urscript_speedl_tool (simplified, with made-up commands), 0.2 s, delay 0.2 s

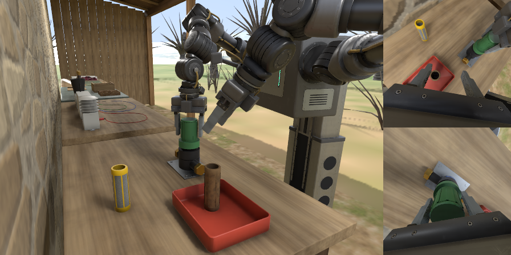R -8 242 802, 0 100 0, 97 0 -25, 68. L 58 154 584, -49 83 28, 50 0 87, 70. Base. Camera 373, 0 27 96, 100 0 0

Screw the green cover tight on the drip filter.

right: speedl(in_tool([-0.002, -0.001, -0.002, 0.00, 0.00, -1.92]), a=5)
right: rq_move(98)
left: speedl(in_tool([0.000, 0.000, 0.000, 0.00, 0.00, 0.00]), a=5)
left: rq_move(92)
set_base([0.000, 0.000, 0.00])
